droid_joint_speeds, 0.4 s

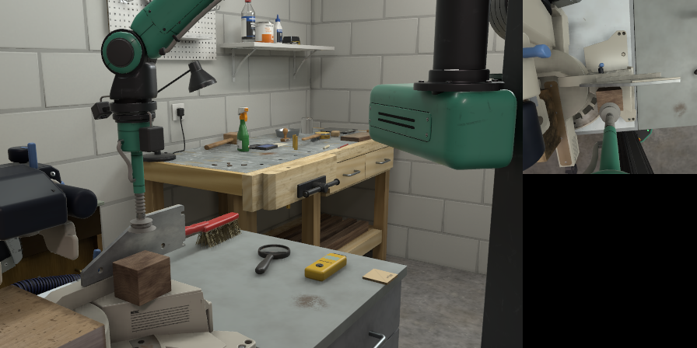R joints -72 62 0 66 0 51 27, 238 537 1023, 0 -1 -100, 70 -71 1, 40. Torso joints 912. Camera -569 476 1272, 97 -16 -20, -16 -99 -1

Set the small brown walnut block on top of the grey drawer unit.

[-0.01, 0.05, -0.01, -0.06, 0.00, 0.02, 0.01, 0.00, 0.000]
